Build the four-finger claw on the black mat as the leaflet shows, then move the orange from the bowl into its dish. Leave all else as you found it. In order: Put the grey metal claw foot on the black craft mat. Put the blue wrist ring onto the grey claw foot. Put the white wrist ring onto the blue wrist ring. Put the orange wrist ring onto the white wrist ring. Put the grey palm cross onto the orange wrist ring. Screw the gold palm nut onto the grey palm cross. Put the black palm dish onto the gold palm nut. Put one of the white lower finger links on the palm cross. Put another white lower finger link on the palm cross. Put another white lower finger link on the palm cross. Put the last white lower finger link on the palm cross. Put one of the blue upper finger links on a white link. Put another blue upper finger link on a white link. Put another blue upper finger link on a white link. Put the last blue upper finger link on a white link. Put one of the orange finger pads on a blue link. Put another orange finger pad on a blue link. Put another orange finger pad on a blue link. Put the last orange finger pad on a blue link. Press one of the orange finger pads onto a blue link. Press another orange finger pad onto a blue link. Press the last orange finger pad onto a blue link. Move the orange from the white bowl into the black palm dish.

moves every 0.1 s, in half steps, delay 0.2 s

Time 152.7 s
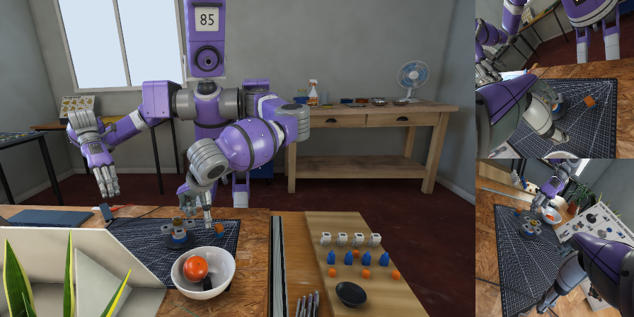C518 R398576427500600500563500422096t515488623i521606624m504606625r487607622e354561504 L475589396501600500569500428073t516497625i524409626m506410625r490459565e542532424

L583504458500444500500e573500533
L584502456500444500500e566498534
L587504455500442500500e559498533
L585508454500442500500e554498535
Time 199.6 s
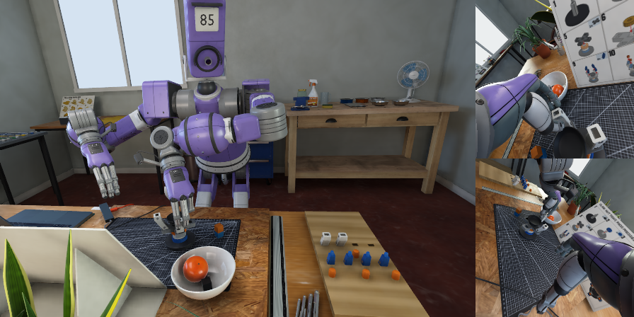C518 R398576427499600500563501422096t515488623i521606624m504606625r487607622e354561504 L458589396501600499456501590031t515477624i524431626m506431625r490458560e520531421

hold
hold
hold
hold
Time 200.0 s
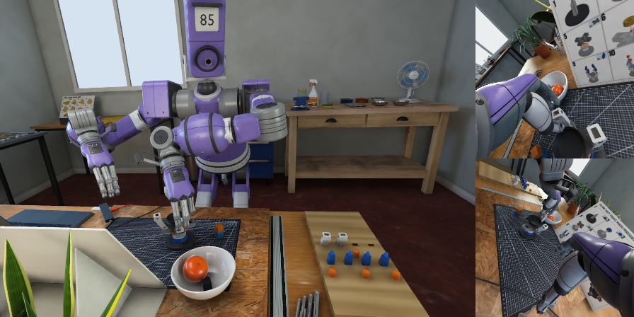C518 R398576427499600500563501422096t515488623i521606624m504606625r487607622e354561504 L458589396501600499456501590032t515477624i524430626m506430625r490459566e520531421

L500496500
L504488500
L511480501500502500500
L527474500500504500500
L546472499500506500500
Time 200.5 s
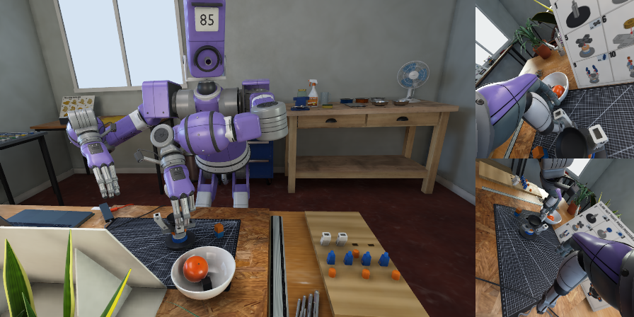C518 R398576427499600500563501422096t515488623i521606624m504606625r487607622e354561504 L458587396501600499456501590032t515477624i524430626m506430625r490459566e521530421

L567476497502510501500
L587484498502512501500e596480519
L600492498500514500500e609482530
L602498499500516500500e614490541
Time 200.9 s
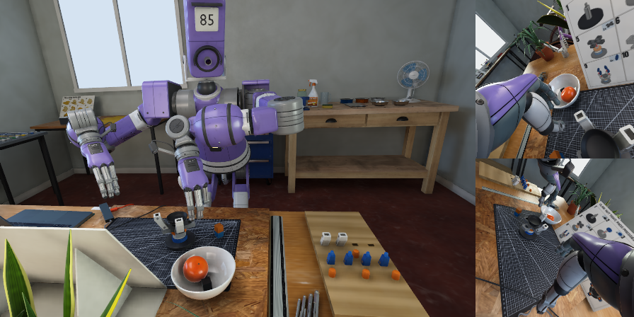C518 R398576427500600500563500422096t515488623i521606624m504606625r487607622e354561504 L473582395501600499463501593032t515477624i524430626m506430625r490459566e538526423

L602502499503516499500e611496551
L602504499503514499500e606498560
L600506498500514500500e602500569
L600508498500514500500e595504577
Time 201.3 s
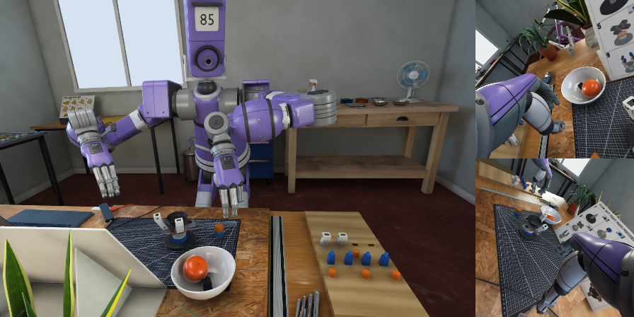C518 R398576427500600500563500422096t515488623i521606624m504606625r487607622e354561504 L495582395501600500474500596032t515477624i524430626m506430625r490459566e562524433

L602510499500514500500e584508585
L605512498500514500500e577504590
L600514498500514500500
L602518499502514501500
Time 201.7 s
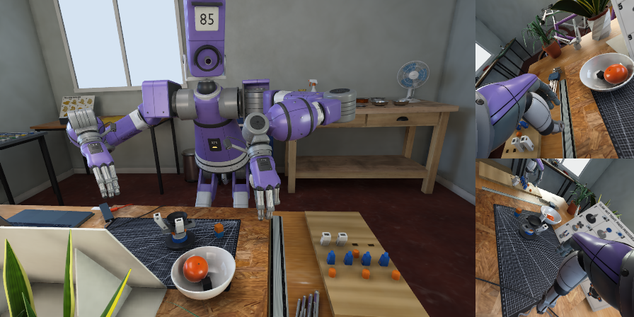C518 R398576427499600500563500422096t515488623i521606624m504606625r487607622e354561504 L517584394501600500485501599032t515477624i524430626m506430625r490459566e582525451

L602516499500514500500
L602520499500516500500
L600520498500516500500
L598522499500514500500
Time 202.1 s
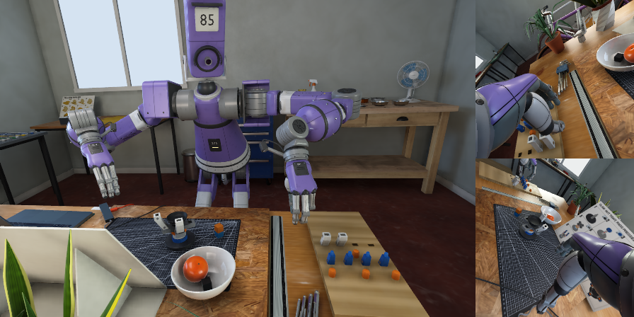C518 R398576427500600500563500422096t515488623i521606624m504606625r487607622e354561504 L540588393500600500496500600032t515477624i524430626m506430625r490459566e593527470

L593522499500512500500
L584522499500512500500
L562516498500510500500
L543512500500506500500
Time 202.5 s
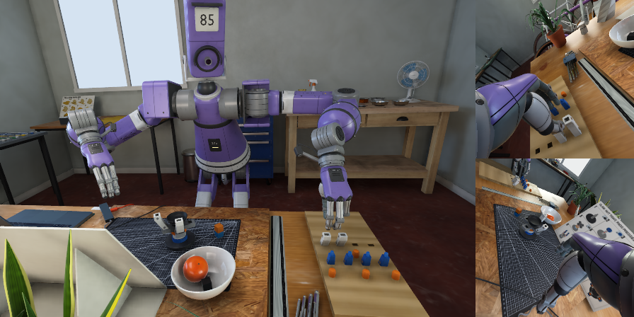C518 R399576427499600500563500422096t515488623i521606624m504606625r487607622e354561504 L560593393500600500506500600032t515477624i524430626m506430625r490459566e596528482

L525508500
hold
hold
hold
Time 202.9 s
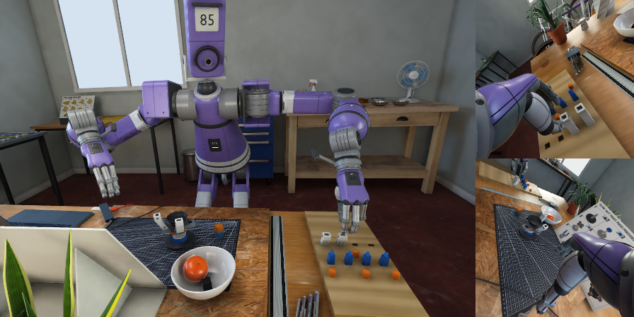C518 R399576427499600500563501422096t515488623i521606624m504606625r487607622e354561504 L566594392500600500509500600032t515477624i524430626m506430625r490459566e597528484

hold
L497506501500502500500
L497512501
L498520499
L498528499
